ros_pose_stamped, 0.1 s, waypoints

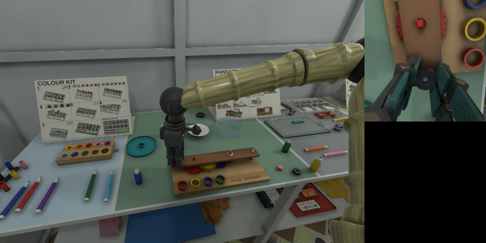R 550 -86 875, 0 0 -100, -91 41 0, 26. Base. Camera 137 -20 1305, 82 -18 -54, -21 -98 0
pose: {position: {x: 0.5501, y: -0.0857, z: 0.8746}, orientation: {x: -0.544, y: 0.839, z: 0.000, w: 0.002}}
gripper: {position: 0.0263}
base: {forward: 0.0000, left: 0.0000, turn_left: 0.000}

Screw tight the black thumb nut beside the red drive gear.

pose: {position: {x: 0.5513, y: -0.0860, z: 0.8748}, orientation: {x: -0.337, y: 0.941, z: 0.000, w: 0.002}}
gripper: {position: 0.0204}
base: {forward: 0.0006, left: 0.0001, turn_left: 0.000}
